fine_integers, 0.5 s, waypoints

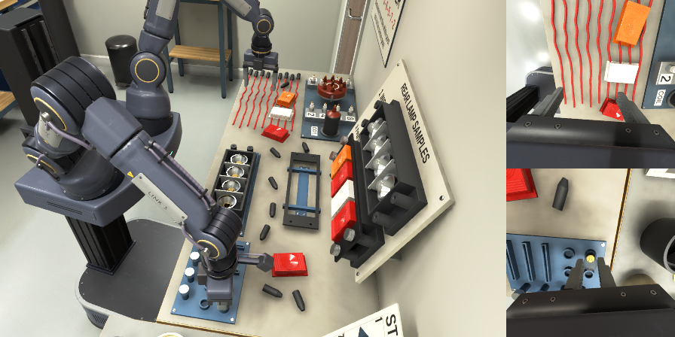R 513 -332 53, 0 -1 -100, 33 -94 1, 23. L 352 437 129, 0 -1 -100, 100 5 0, 92. Base. Camera 681 -679 773, -22 71 -67, 95 31 2
51324,-33213,5281,30906,5255,7,2340,35156,43668,12938,21578,22750,-72,9154,0,0,0

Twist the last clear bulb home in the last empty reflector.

50371,-30451,11686,30611,6894,15,1861,35142,43673,12955,21576,22748,-71,9154,7,1,-1
